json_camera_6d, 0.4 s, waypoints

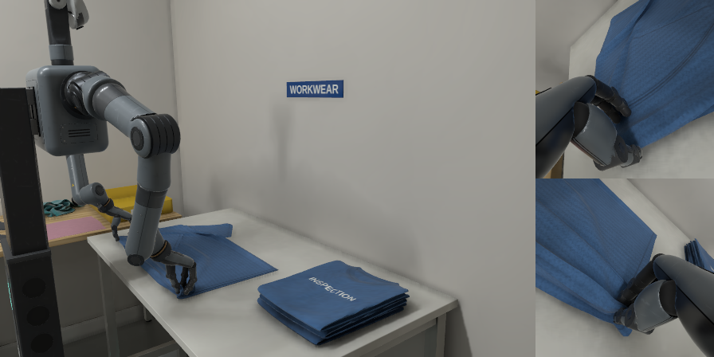R -258 326 1321, 3 98 21, 82 -14 55, 0, tips 16 36 124, 24 52 125, 6 53 125, -13 48 121. L -584 236 1804, 0 98 20, -81 12 -57, 43, tips 16 -17 123, 26 -76 125, 6 -77 124, -15 -77 121. Base. Camera 1405, -3 -98 -20
{"right": {"position": [-0.258, 0.326, 1.321], "rotation": [-0.569, -0.152, 0.808, 0.822, -0.141, 0.552], "gripper": 0.000, "thumb": [0.016, 0.036, 0.124], "index": [0.024, 0.052, 0.125], "middle": [0.006, 0.053, 0.125], "ring": [-0.013, 0.048, 0.121]}, "left": {"position": [-0.584, 0.236, 1.804], "rotation": [0.584, 0.164, -0.795, -0.812, 0.122, -0.571], "gripper": 0.043, "thumb": [0.016, -0.017, 0.123], "index": [0.026, -0.076, 0.125], "middle": [0.006, -0.077, 0.124], "ring": [-0.015, -0.077, 0.121]}, "base": [0.000, 0.000, 0.000]}

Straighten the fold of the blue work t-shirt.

{"right": {"position": [-0.258, 0.327, 1.321], "rotation": [-0.569, -0.152, 0.808, 0.822, -0.141, 0.552], "gripper": 0.000, "thumb": [0.021, 0.070, 0.108], "index": [0.022, 0.032, 0.116], "middle": [0.006, 0.042, 0.119], "ring": [-0.013, 0.047, 0.121]}, "left": {"position": [-0.582, 0.237, 1.806], "rotation": [0.583, 0.165, -0.795, -0.812, 0.122, -0.570], "gripper": 0.038, "thumb": [0.016, -0.021, 0.123], "index": [0.026, -0.073, 0.125], "middle": [0.006, -0.074, 0.124], "ring": [-0.015, -0.073, 0.121]}, "base": [0.000, 0.000, 0.000]}
